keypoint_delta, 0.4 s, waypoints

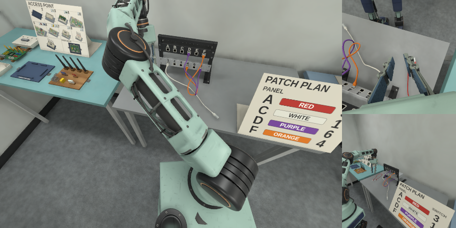R -101 457 543, 11 94 -32, -95 1 -31, 30. Base. Camera 641, 0 85 53, 100 0 0

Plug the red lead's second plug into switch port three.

R500500500 B499557472
